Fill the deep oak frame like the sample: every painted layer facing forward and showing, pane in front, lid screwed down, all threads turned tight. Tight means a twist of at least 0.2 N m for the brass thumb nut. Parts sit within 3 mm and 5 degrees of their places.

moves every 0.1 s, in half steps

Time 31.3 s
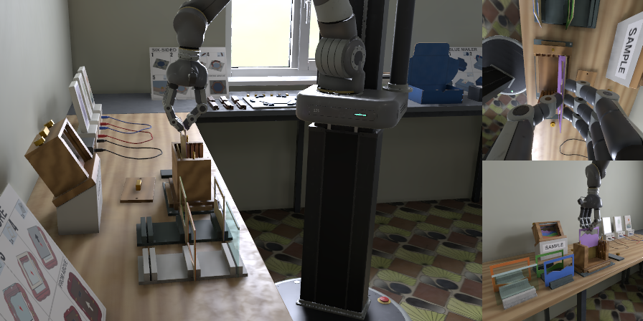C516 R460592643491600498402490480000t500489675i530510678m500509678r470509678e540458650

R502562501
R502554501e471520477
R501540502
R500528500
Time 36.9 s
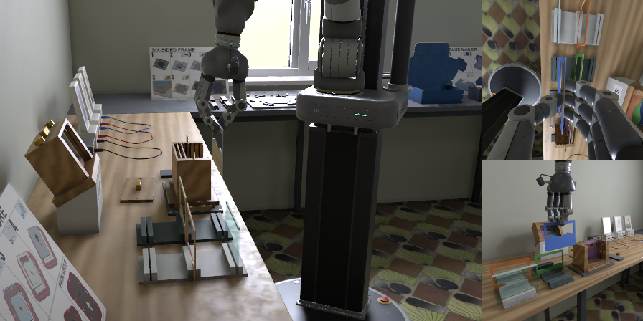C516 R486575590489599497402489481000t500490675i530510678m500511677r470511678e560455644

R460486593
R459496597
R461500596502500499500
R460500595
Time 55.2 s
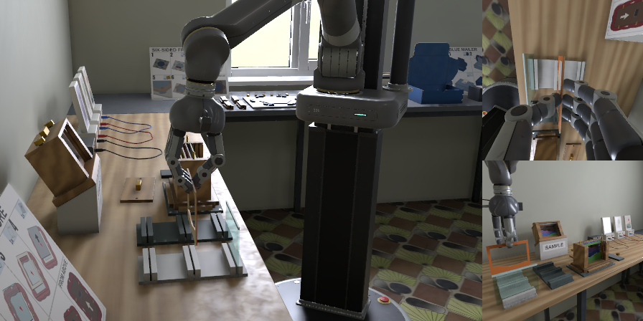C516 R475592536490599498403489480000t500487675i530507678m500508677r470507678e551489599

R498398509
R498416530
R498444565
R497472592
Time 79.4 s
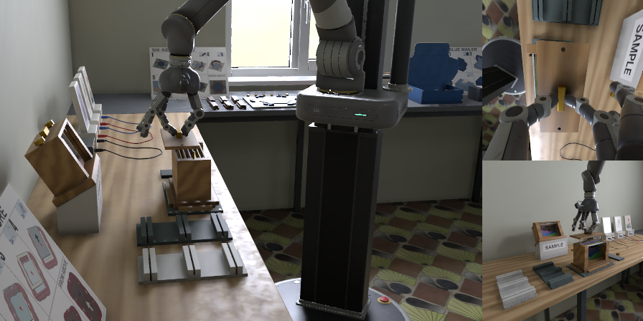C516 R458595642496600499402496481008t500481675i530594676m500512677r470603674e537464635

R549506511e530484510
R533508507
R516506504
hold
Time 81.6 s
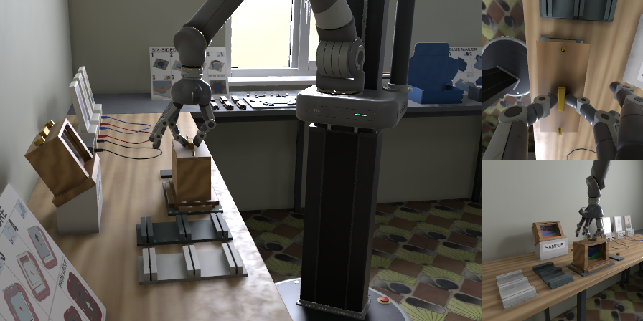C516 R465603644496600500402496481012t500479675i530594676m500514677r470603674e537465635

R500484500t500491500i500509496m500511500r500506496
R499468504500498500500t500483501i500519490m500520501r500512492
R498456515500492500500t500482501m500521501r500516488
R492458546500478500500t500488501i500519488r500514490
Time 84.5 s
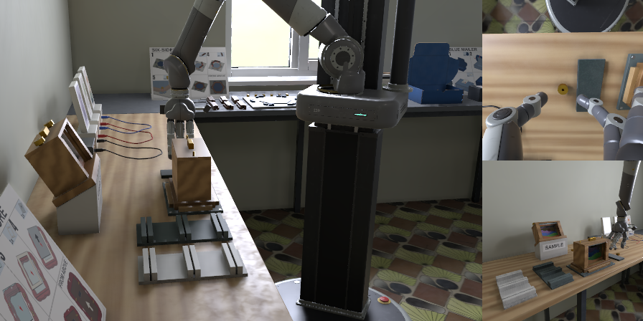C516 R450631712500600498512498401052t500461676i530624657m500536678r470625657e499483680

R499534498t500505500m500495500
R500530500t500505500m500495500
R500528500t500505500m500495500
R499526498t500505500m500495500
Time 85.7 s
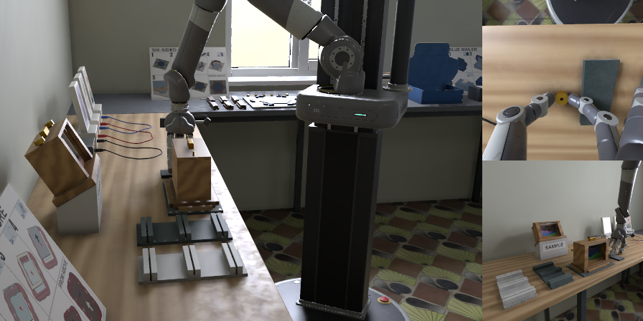C516 R450641712500600499512499401023t500474676i530624657m500520679r470625657e494489683

R501504498t500505498i500498501m500492497r500497502
Rt500510497i500494505m500486494r500493506
Rt500513496i500493506m500483493r500493506
Ri500492506r500492506
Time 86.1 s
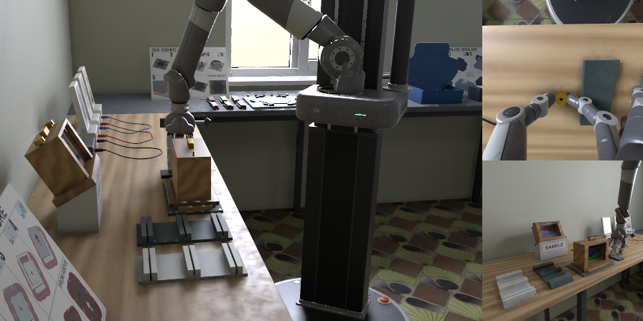C516 R450641712500600499512499401020t500474676i530621660m500518678r470620660e494489682

Ri500492506r500492506
Ri500492506r500492506
R501498498i500492505r500492505
R501478498i500492505r500492505
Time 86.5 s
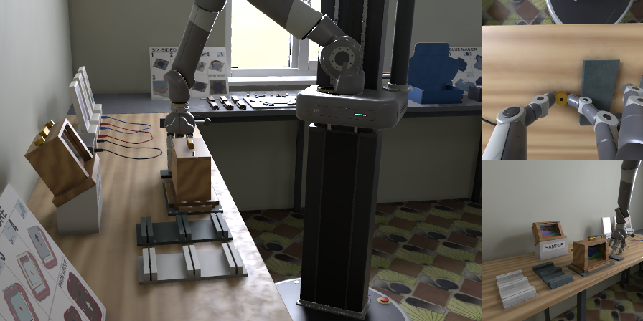C516 R450641712500600499512499401019t500475676i530610669m500518678r470610669e494489682

R500452500i500492505r500492505
R500430500500490500500i500492505m500483493r500492505
R500416500499478498500
R500406500499470498500e549448488
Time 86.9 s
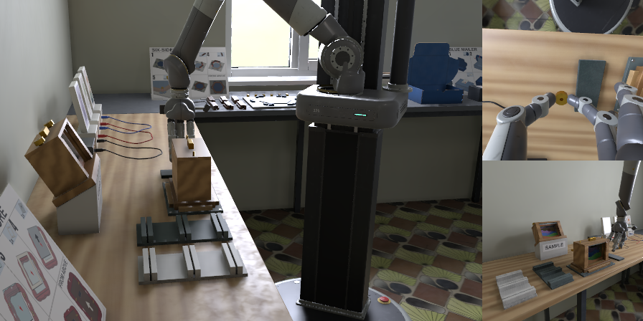C516 R450630712500600498518499402019t500475676i530601674m500518678r470601674e502480681

R500398500500468500500e555446488
R501394498500466500500e558448492
R502396493499462498500e560452498
R504402476499458498500e566454504
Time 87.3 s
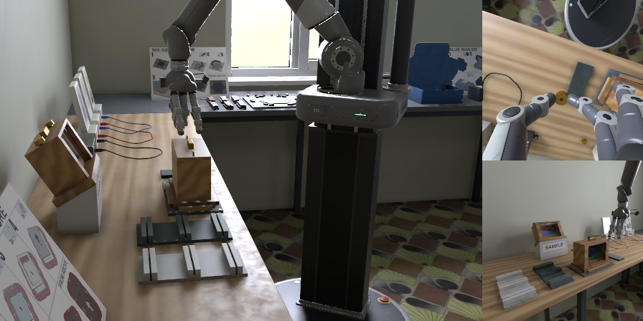C516 R450604711500600498546499411019t500475676i530599675m500518678r470599675e515468679

R510412454499456498500e566458498
R515434427499454498500e558464484
R517458408501456498500
R519480399501460498500
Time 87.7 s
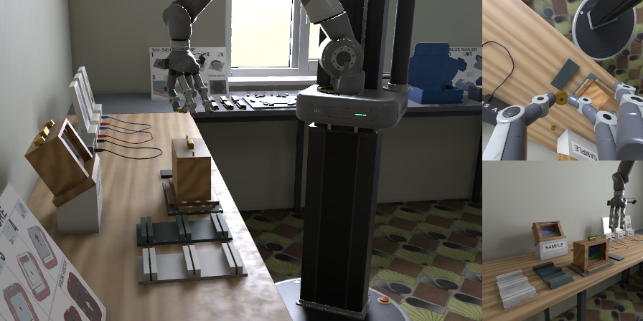C516 R453590697501600499573499431019t500475676i530599675m500518678r470599675e528460676

R522494396499464498500
R522500396499464498500
R522500396498464501500
R523500398498466501500
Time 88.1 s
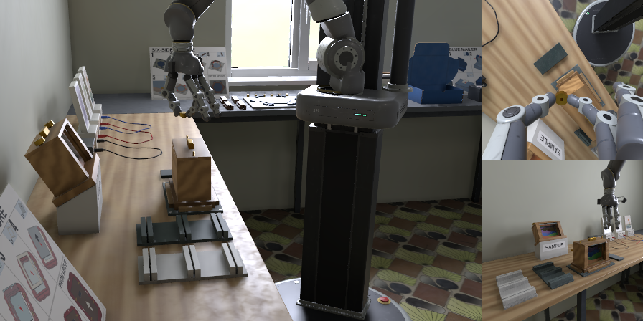C516 R458589674501600499589498455019t500475676i530599675m500518678r470599675e534457671

R523498398500466500500
R520500396499466498500
R522500396499466498500
R523500398498466501500
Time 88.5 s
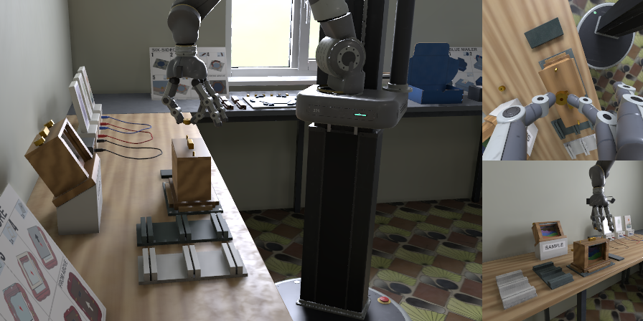C516 R463589654502600500597498476019t500475676i530599675m500518678r470599675e536456666

R523500398498464501500
R521500400500466500500
R519500407500470500500
R515498427498476499500e491506490
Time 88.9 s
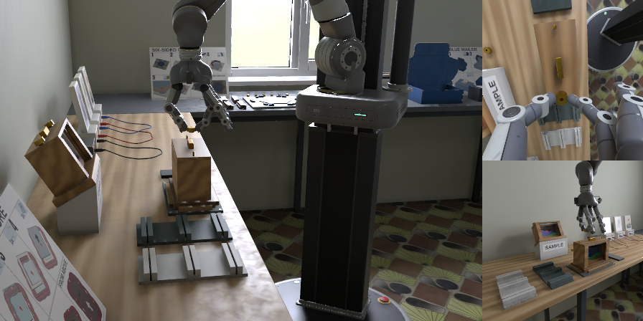C516 R468589629502600501600498505019t500475676i530599675m500518678r470599675e536457660

R510498449498482499500e491504496
R505500476e496502499
hold
hold
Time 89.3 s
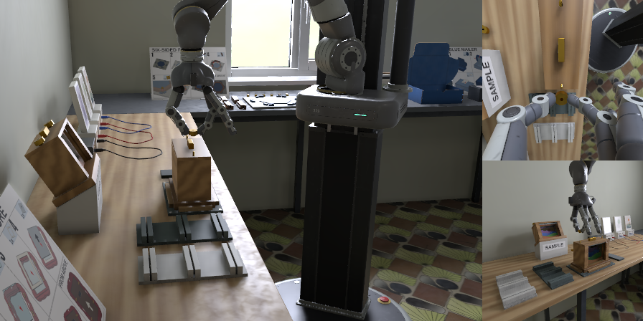C516 R469589622502600500599498513019t500475676i530599675m500518678r470599675e535458660

hold
hold
hold
hold
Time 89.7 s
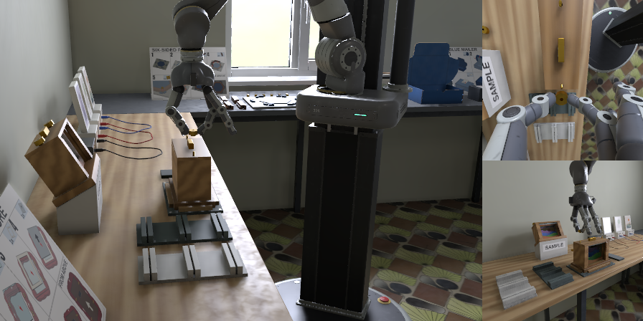C516 R469589622502600500599498513019t500475676i530599675m500518678r470599675e535458660

R500522500
R501544498
R501548498
R502538499
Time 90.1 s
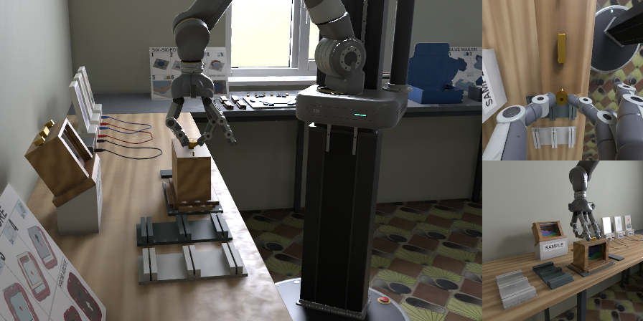C516 R470597622503600500599498513019t500475676i530599675m500518678r470599675e531460658

R502526501e480508504
R500518500e484506509
R500516500e488506503
R502514499e491504498
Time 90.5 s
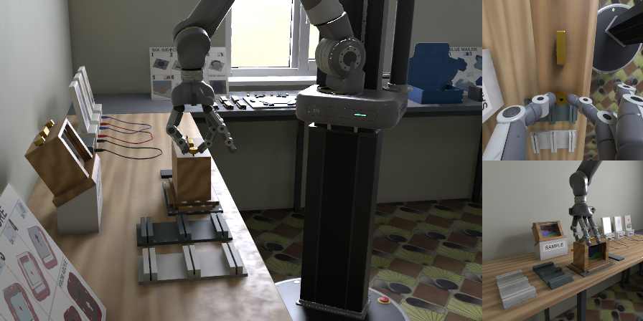C516 R470602622502600500599498513019t500475676i530599675m500518678r470599675e527462659

R502508499e496502499
hold
hold
R500502500
R500502500500504500500
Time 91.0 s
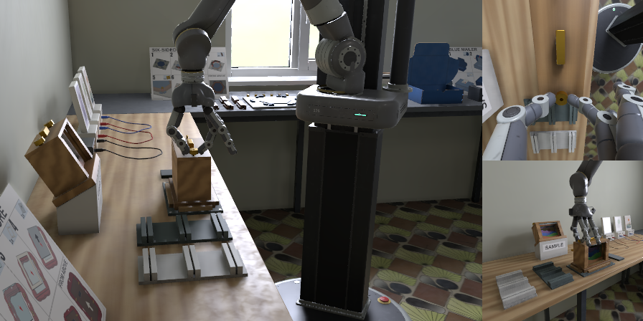C516 R470602622502600500599498513019t500475675i530599675m500518678r470599675e527462658

R500502500500524500500
R500502500500548500500
R499502498500566500500
R498502499500578500500
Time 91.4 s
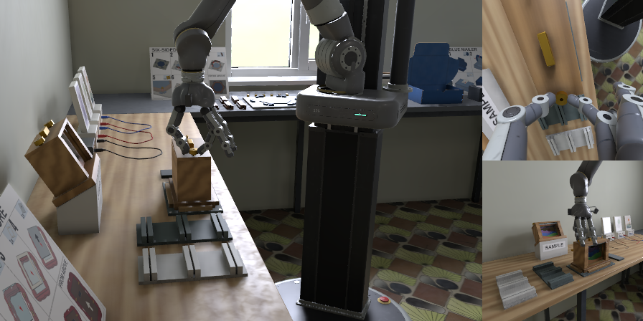C516 R470602621502600499598498481019t500476675i530599675m500518678r470599675e528462657

R498502499500592500500
R498502499500604500500
R498502501500608500500
R496502501500610500500
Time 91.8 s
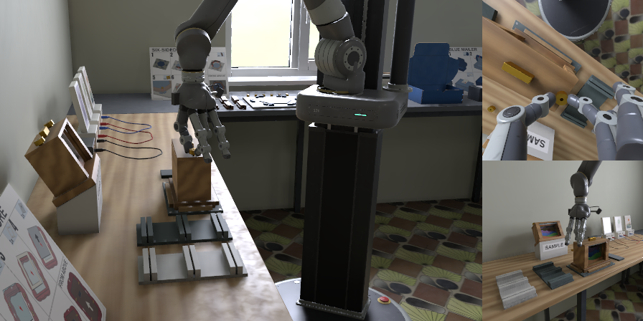C516 R469602621501600498558498419019t500476675i530599675m500518678r470599675e530461652

R496502501499610498500
R496502501500610500500
R496502501500610500500
R497502503500608500500
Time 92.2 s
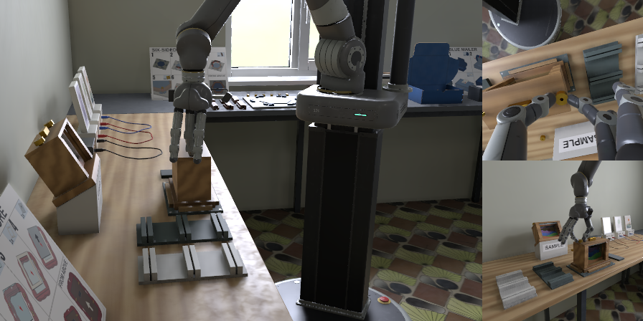C516 R469602621499600498488498401019t500476675i530599675m500518678r470599675e533462647

R497502503500608500500
R497502503500610500500
R497502505500610500500
R497502505500610500500
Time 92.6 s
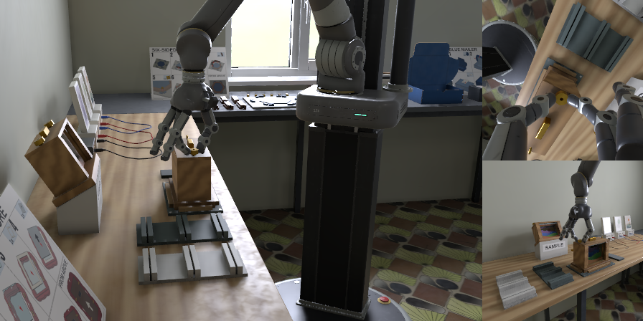C516 R469602622498600499413498451019t500476675i530599675m500518677r470599675e536462641

R499502504500610500500e520510459
R499500504500600500500
R499500502500562500500
R499502502500522500500
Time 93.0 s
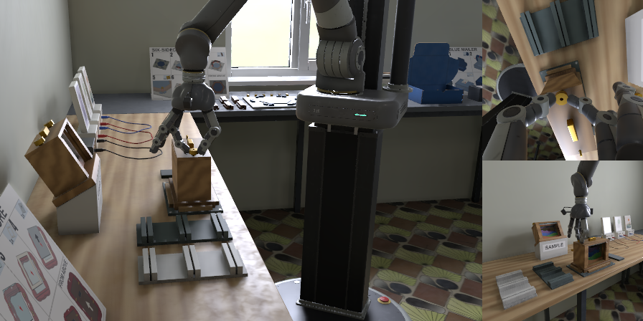C516 R469602622498600500401498517019t500476675i530599675m500518677r470599675e540464634

hold
Rm500484494
Rt500509497m500488496
R498500501501498502500t500503499m500496499
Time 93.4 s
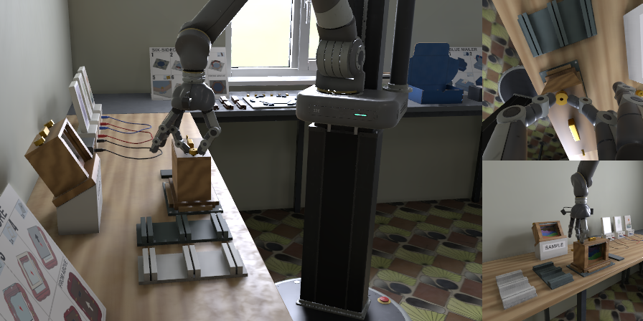C516 R469602622498600500402498518019t500476675i530599675m500518678r470599675e540464634

R500498500501492502500t500499500m500501500
R500498500500474500500t500498500m500502500
R500498500500454500500t500497500m500503500
R500498500500442500500
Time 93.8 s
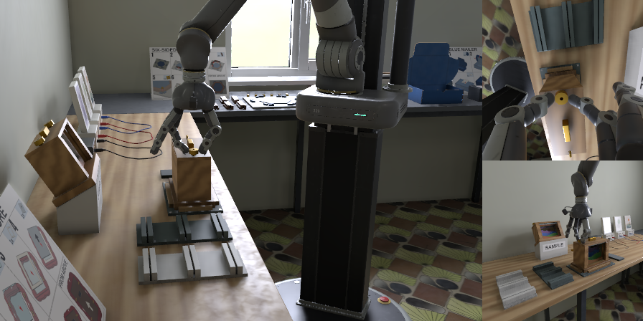C516 R469602622498600500400498493025t500472676i530599675m500521678r470599675e539463636

R501498498500434500500t500498500
R501498498500416500500t500500499
R500498500500402500500t500501500i500503498m500502500r500503498
R500498500500396500500i500514491m500503500r500514491
